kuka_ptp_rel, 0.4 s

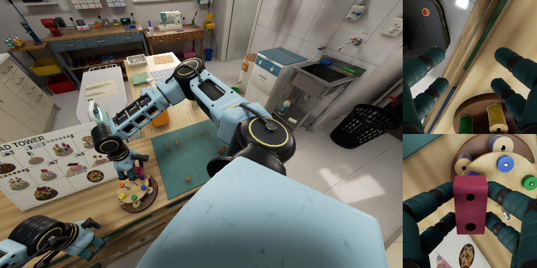R joints 92 38 -111 104 87 -71 -52, 449 -133 154, 0 0 -100, -47 88 0, 24, tips 18 -19 130, 19 21 131, -19 21 130, -19 -20 130. L joints 94 26 -128 100 -93 54 66, 424 107 76, -1 0 -100, 99 -15 -1, 48, tips 19 32 131, 19 -32 131, -19 -32 131, -19 32 131. Torso joints 889. Base. Head -60 50. Camera 94 -67 684, 32 -55 -77, -86 -51 0

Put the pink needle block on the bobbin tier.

R: PTP_REL {A1 -0.55, A2 -6.91, A3 0.87, A4 -3.57, A5 1.13, A6 -0.53, A7 -16.00}
R: GRIP(8.9)
L: GRIP(47.9)
